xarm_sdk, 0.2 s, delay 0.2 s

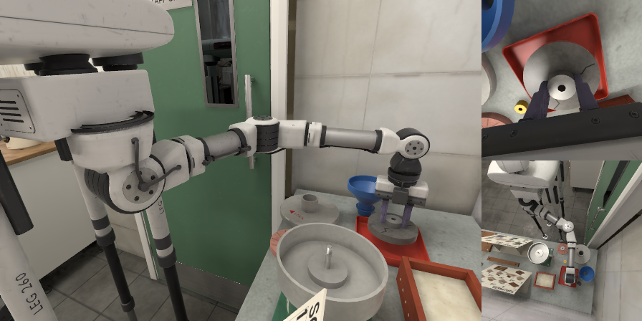R 727 413 83, 0 -1 -100, 100 -10 0, 39. Base. Camera 595 -263 513, -40 83 -38, 91 42 -5
arm.set_servo_cartesian([727.0, 413.4, 82.8, 179.7, 0.6, 84.4])
arm.set_gripper_position(299)
base.move(0.0, 0.0, 0.0)

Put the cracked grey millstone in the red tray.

arm.set_servo_cartesian([727.0, 411.5, 82.1, 179.6, 0.5, 84.4])
arm.set_gripper_position(226)
base.move(0.1, 0.0, 0.0)
